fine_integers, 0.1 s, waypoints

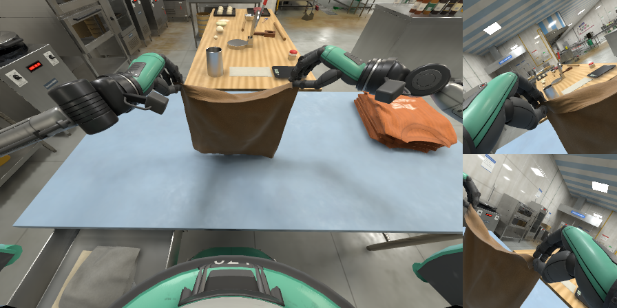R 509 -171 1126, 41 55 -73, 61 43 67, 0, tips 17 45 121, 21 59 125, 4 59 124, -13 55 122, -28 57 109. L 505 142 1119, 63 -25 -74, -74 11 -67, 0, tips 16 -43 122, 21 -58 125, 4 -56 124, -13 -53 122, -27 -55 109. Base. Head 0 48. Camera 113 0 1333, 61 0 -80, 0 -100 0
50891,-17065,112568,11753,25285,10880,0,1657,4475,12113,2112,5859,12466,445,5898,12435,-1253,5500,12182,-2776,5742,10945,50493,14249,111861,-16593,20456,-8909,0,1641,-4288,12163,2065,-5752,12514,378,-5635,12405,-1274,-5285,12178,-2727,-5495,10938,0,0,0,-4,8378

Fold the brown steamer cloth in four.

51643,-17066,111473,11579,25293,10915,41,1649,5128,11856,2069,5159,12231,376,5691,12331,-1254,5491,12182,-2769,5738,10946,51258,14256,110828,-16669,20422,-8730,0,1644,-5081,11848,2002,-4931,12199,419,-5543,12311,-1276,-5371,12181,-2733,-5489,10939,-3,30,0,-99,8323
